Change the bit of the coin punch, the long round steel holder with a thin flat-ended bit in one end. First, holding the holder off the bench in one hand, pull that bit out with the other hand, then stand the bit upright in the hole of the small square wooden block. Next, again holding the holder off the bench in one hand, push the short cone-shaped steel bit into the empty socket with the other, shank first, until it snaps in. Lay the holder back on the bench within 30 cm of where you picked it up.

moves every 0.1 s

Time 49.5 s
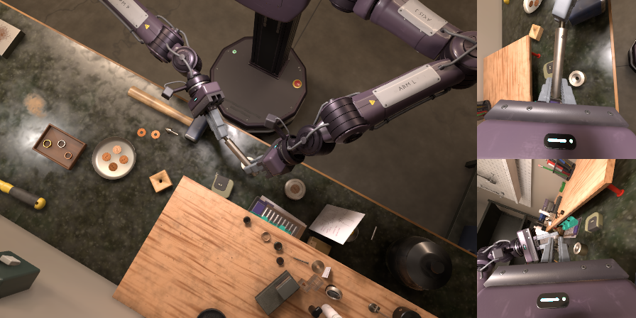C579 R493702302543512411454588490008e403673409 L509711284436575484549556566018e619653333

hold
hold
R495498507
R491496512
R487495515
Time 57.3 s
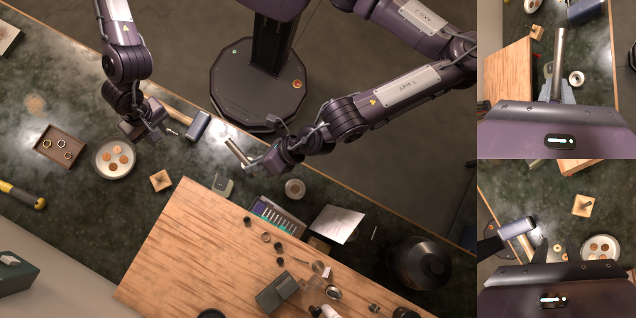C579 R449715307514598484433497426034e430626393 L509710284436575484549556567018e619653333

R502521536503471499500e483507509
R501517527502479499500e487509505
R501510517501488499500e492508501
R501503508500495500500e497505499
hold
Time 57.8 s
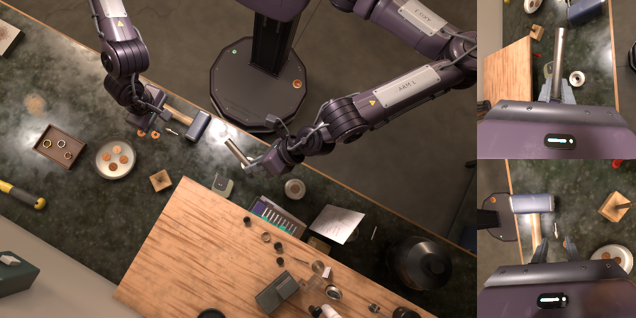C579 R450721317518598490456499410034e423629397 L509711284436575484549556567018e619653333

hold
hold
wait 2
R499500501
hold
R499499502
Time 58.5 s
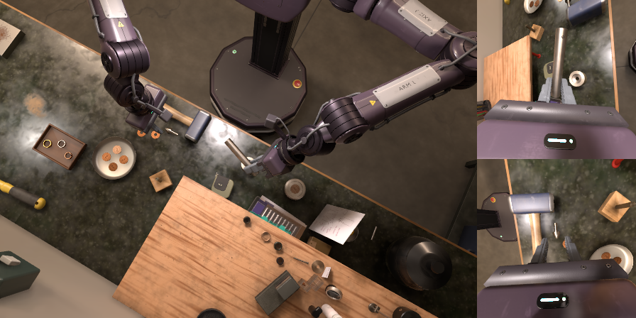C579 R449721316518598491456500410034e423629397 L509711284436575484549556567018e619653333

hold
hold
R501511501
R502522501500499500500
R501525501
R500522501
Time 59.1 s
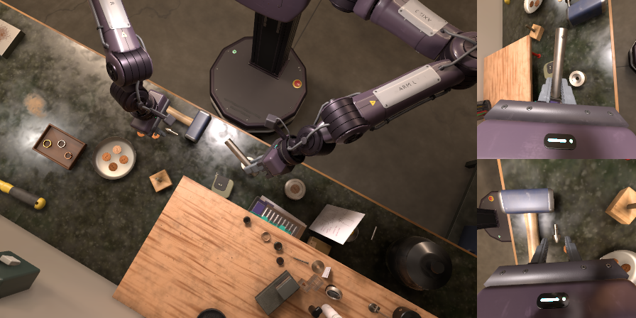C579 R450730316518598491457500410034e423633394 L509711284436575484549556567018e619653333

R500518501
R500514502
R500507502
hold
hold
R499499501500500500466
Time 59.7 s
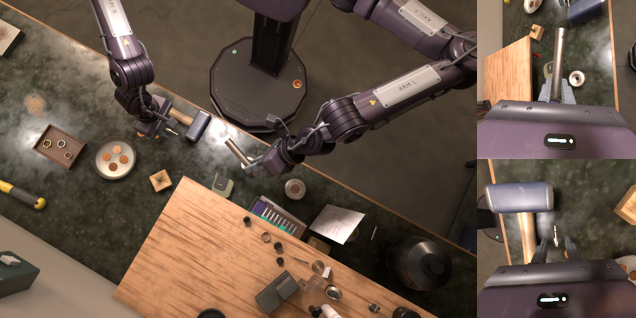C579 R450735316518598491457500410034e422636393 L509710284436575484549556567018e619653333

hold
hold
hold
hold
hold
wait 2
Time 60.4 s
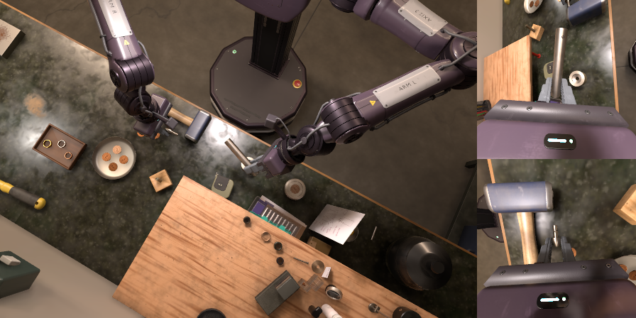C579 R450735316518598491457500410018e422636393 L509710284436575484549556567018e619653333

R500487502
R501473502500500499500
R505461502502503498500
R510456502505508495500
R520459501511515491500
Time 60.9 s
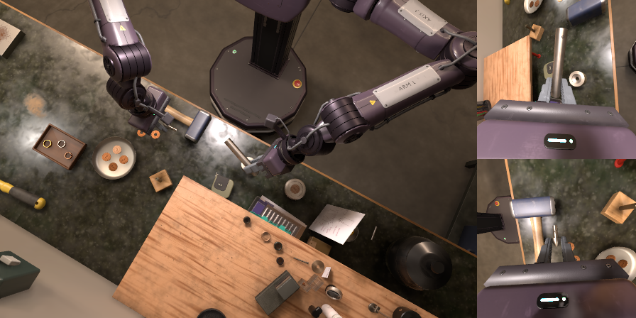C579 R452720316521597493452505413018e424630395 L509710284436575484549556567018e620653333

R529467501517522487500
R533473501520525486500
R533475501522524487500
R533477502523523489500
R533480502524523490500
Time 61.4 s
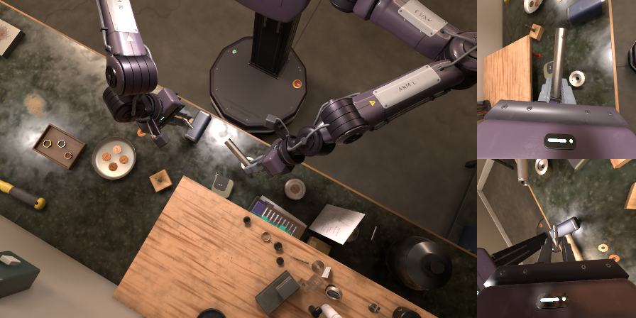C579 R469704316545588515426546451018e435632385 L509711284436575484549556567018e619653333

R533484502525522491500e533505479
R532487500525519493500e531505482
R529492495519514495500e530510483
R525499490512509497500e525516484
R520503488505504498500e518515488
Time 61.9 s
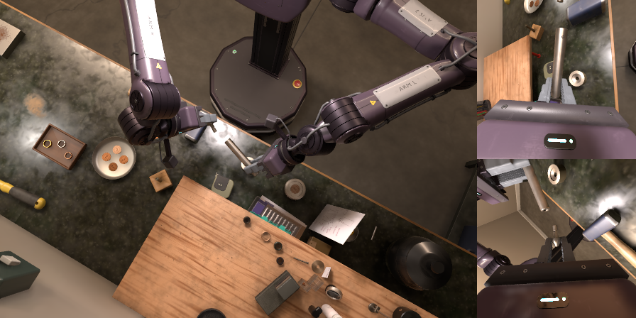C579 R486699313561573530424565498018e450636376 L509711284436575484549556567018e619653333

R514504489e512512491
R507502495
hold
R499499502
hold
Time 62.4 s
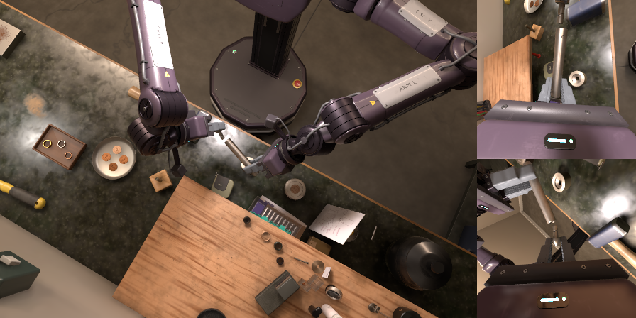C579 R490700309562572530424565499018e453638374 L509710284436575484549556567018e619653333

R500500502
R502501502
R503502501
R503501500e501505497
R503501500e500504499
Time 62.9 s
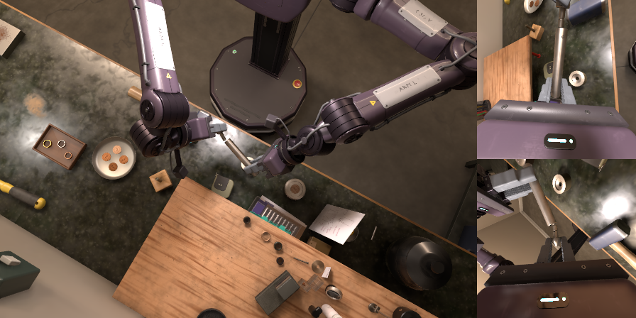C579 R491701308562572530424565499018e453639374 L509711284436575484549556567018e619653333

R502500500e503504498
R502500500e505505497
R503499500e506505496
R503498501e504504497
R503497502
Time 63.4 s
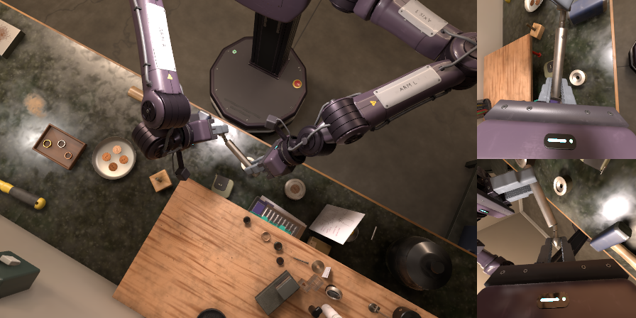C579 R493701308562573530424565500018e454639374 L510710284436575484548556567018e620653333

hold
R501498502
R501497502499499498500
R501499502496496495500
R500501501493492491500
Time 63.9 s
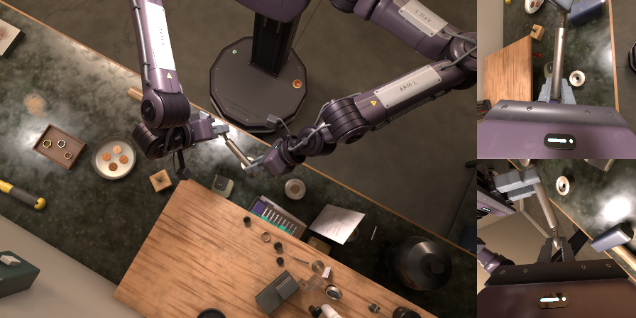C579 R493701308563572530425566498018e453640374 L509710284435575484549556567018e620654333

R498502500492491489500
R498503500492491489500
R499504499492492490500
R500504499494494492500
R500502500497497496500
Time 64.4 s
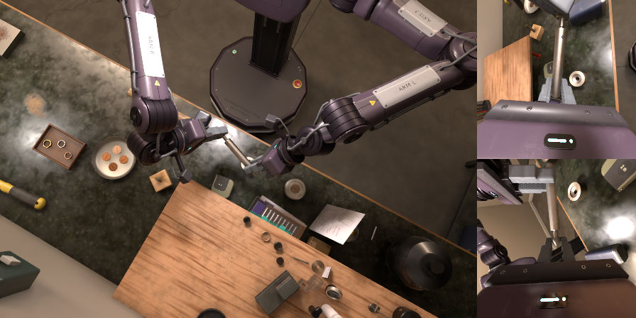C579 R493703306571563532442578476018e449645373 L509711284436575484549556567018e619653333

hold
hold
R499499503
R499499502
R501500500
R504501498
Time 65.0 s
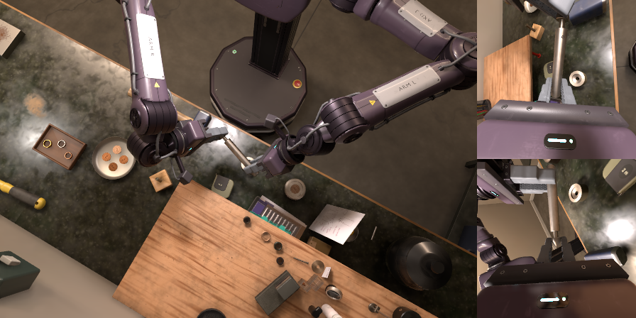C579 R493703306571563532443578475018e449646373 L509711284436575484549556567018e619653333

R505501497
R504501497
R503501498
R502501499e503506497
R502500500
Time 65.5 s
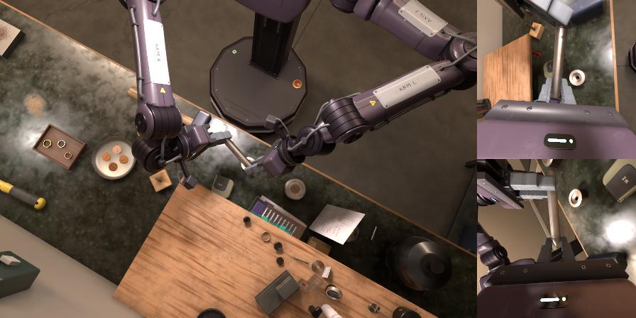C579 R495704303571563532443578475018e452648371 L510711283437575483549556567018e619653333

L498497504500501501500
R500499503
R498498505
R497498506
R496498505
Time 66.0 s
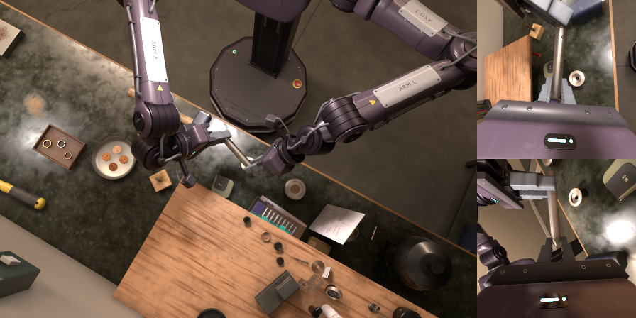C579 R494704304571563532442578475018e450647372 L509710284436575484549556567018e619653333

R497498504
hold
hold
R499498503500500499532
hold
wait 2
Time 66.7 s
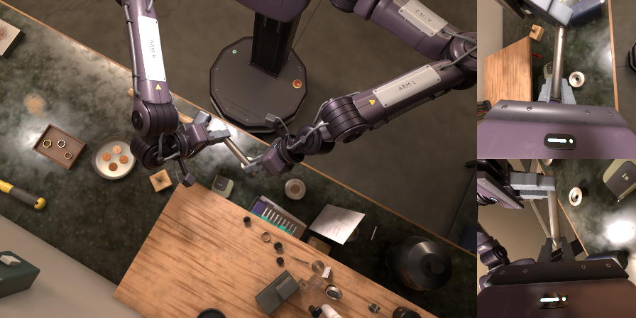C579 R494704304571562532443578475024e449646372 L509710284436575484549556567018e619653333

R498499503
hold
hold
hold
L502500499
L507502494
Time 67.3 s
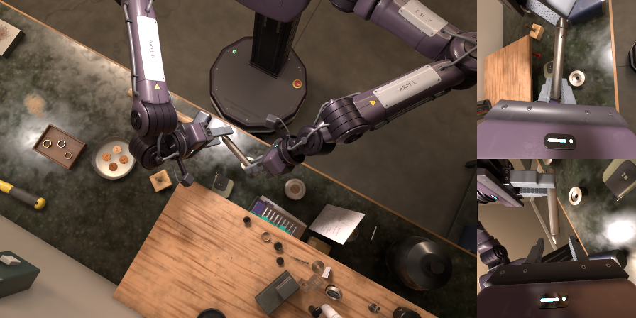C579 R494704304572562532443578475050e449646372 L510711284436575484549556567018e620653333

L513503488
L517505483
R499501503502503503540 L518504488502499497500
R495503505506510509540 L516499501506497492500
R491505508510517514540 L517495512509495487500e488483494
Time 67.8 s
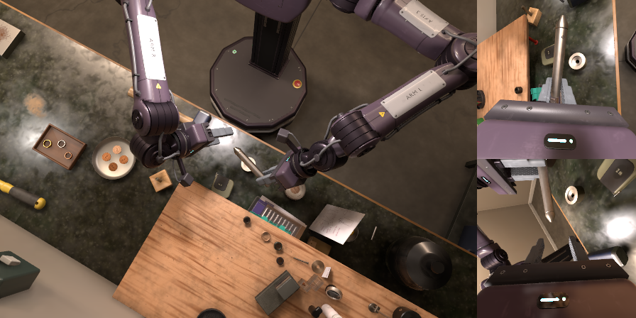C579 R493705305570565530437575483050e449645373 L518713278441579486551550570018e620654333

R489508510513523518540 L522496519512494482500
R487509510514527520540 L526499520513492478500
R487509510514528520540 L527503520513491477500
R487510509513530519534 L526509519512492478500
R487510509512531518500 L524515518510492480500
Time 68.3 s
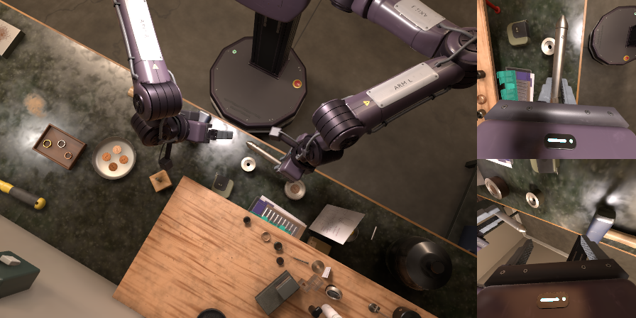C579 R486710309555582516420546538105e441641377 L532715287476597501552512585018e610643329

R487509510511532518500e485499508 L517523514507494485500
R488508510510532518500e491494507 L508529507
R489506510510532518500e500490504 L503531503
R490505510511532517500e508488501 L501528502500500500500
R491505509510533517500e513488499 L500521502
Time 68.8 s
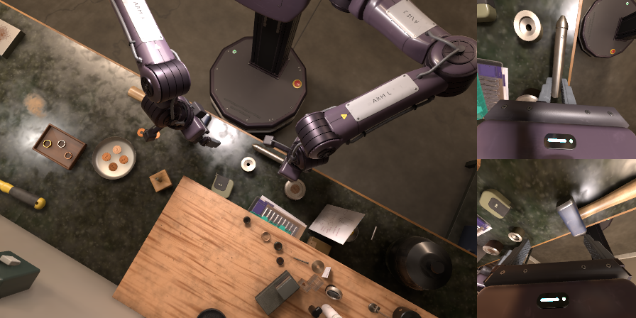C579 R480714313531595508450509586110e437637381 L537731290490599506548500588018e605645325

R490505509508533517500e515487499 L499514501
R489504509506534517500e515488499 L499507501
R489503509504534517500e516488499 L499501502
R490503509502534517500e517490498
R490504509500534517500e518491498
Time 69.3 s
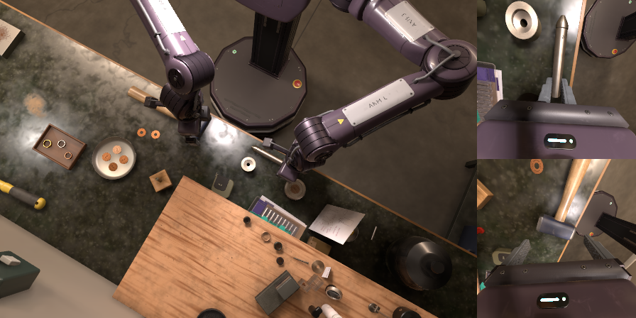C579 R474717317503600506513493599110e444630382 L536735290489599506548500588018e605646324

R491503508499530514500e520490498
R493501506499522511500e517493498
R495501505499514507500e511499496
hold
R499500502500501500500
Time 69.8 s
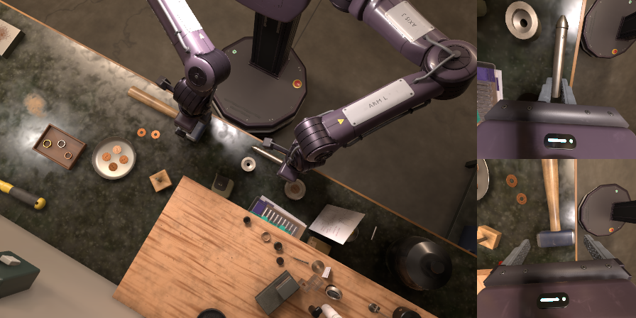C579 R471718319488599507548500588110e450626382 L536735290489599506548500588018e605646324

R500499502
hold
hold
hold
R501499501
hold
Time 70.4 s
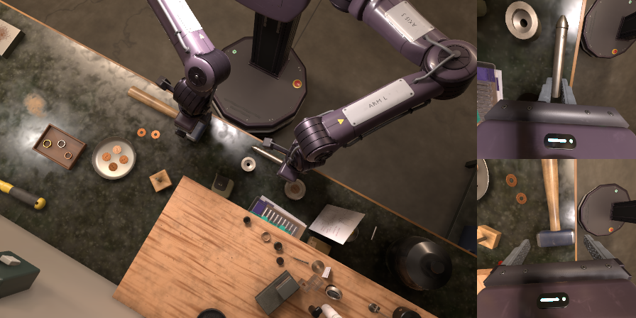C579 R471718319488599507548500588110e450626382 L536735290489599506548500588018e605646324

hold
hold
R499511502 L500500502
R499523501 L500502502500500500511
R499528500
R499528500
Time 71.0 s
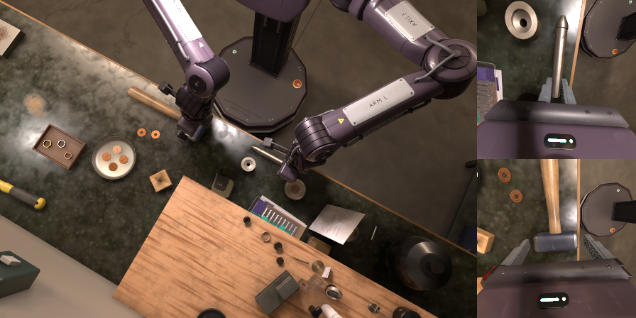C579 R471727319488599507548500588110e449631379 L536735290489599505548500588018e605646324

R499523501
R499516501
R500507502
R501501502
R500499501
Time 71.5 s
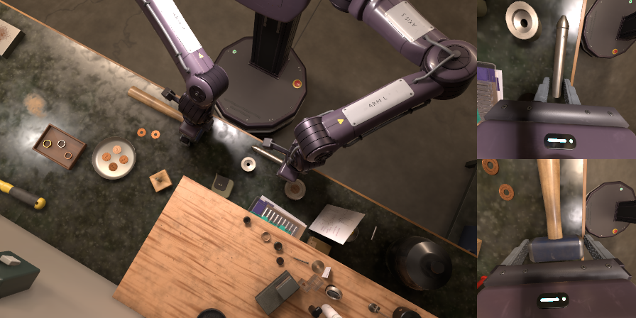C579 R471734319488599507548500588110e448635377 L536735290489599506548500588028e605646324

R500499501500500500460
R500499501500500500460
R500499501500500500460
hold
R499499502500500500460
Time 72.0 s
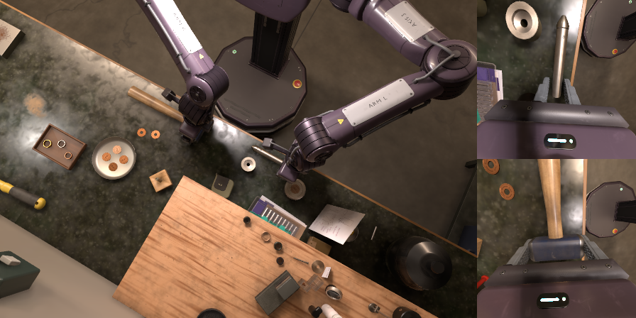C579 R471734319488599507548500588095e448635377 L536735290489599506548500588029e605646324

R499500502500500500460
R499500502500500500490
R499500502500500500490
R499500502500500500490
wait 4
R499487502500499500500 L501488502
R498475504500495500500 L500473502499500499500
R492465510501486499500e499476513 L493466498491502500500e499485505
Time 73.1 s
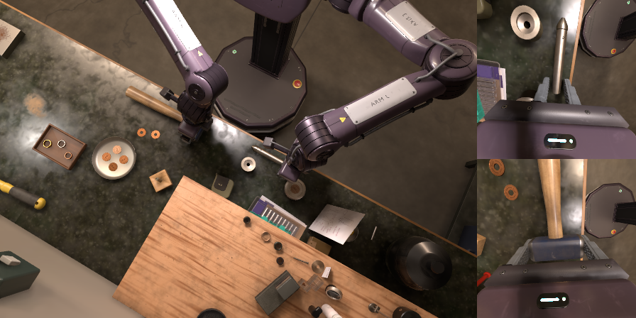C579 R471730319488599507545499589095e448633379 L536730290490599505548500588029e605645325

R485462519504477498500e495473518 L489470496483505500500
R478469525506471497500e491476520 L485484493477507499500
R475479528507467497500e491479520 L482498490473508499500
R475487527507465499500e495481519 L481505489472508499500
R477489525506465500500e499481517 L481505489472508499500e489504492
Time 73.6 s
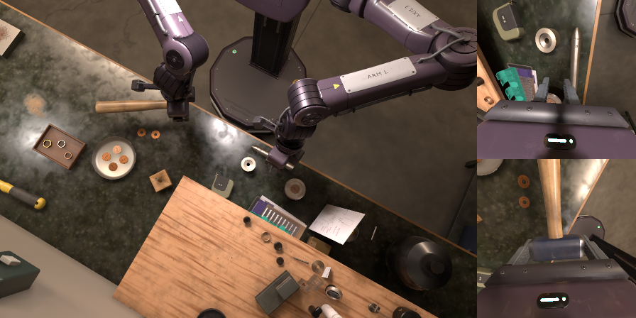C579 R459718332488599511489488599095e442620391 L528723285489593464559535573029e605640327

R478490525506465501500 L481504490472508499500e486508489
R477491524505465502500e495490514 L482503491473508499500e485512488
R474494521505465503500e492494512 L485501494477507500500e487514489
R472495517505466504500e490497511 L488500497483505500500e489510492
R470496514504466505500e490498511 L494500499491503500500e492505495
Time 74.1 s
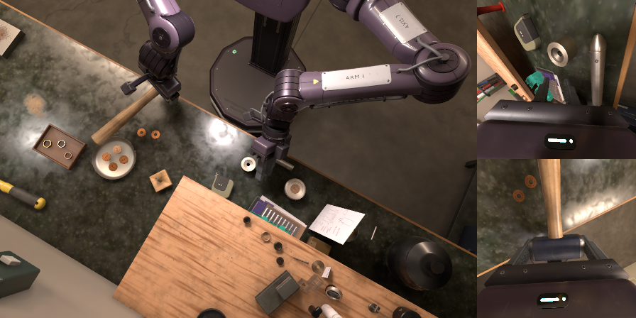C579 R446716343478597510430477568095e437614400 L519725280483569429567560543029e599646321

R468498511504466505500e486500512 Le497502498
R467498508503467505500e482504512 L500498501
R467499506503467506500e481505513 L500499502
R469500503502467506500e481507514
R471501500501467506500e475513516
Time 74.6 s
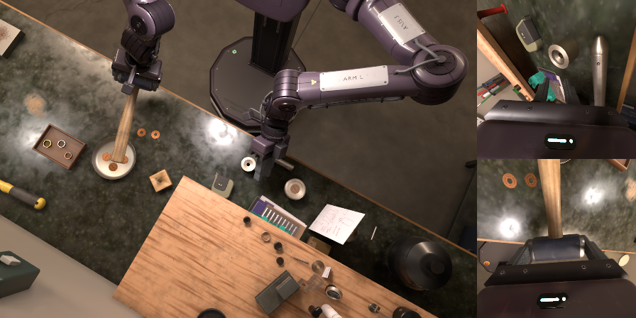C579 R427717346466594497406466509095e426615409 L519725280483567428568561541029e598646321

R473502497501467506500e473517516
R476503494500468505500e473521516
R480506490501473505500e474525511
R483508488501478504500e479526505
R488508488501486503500e487522497
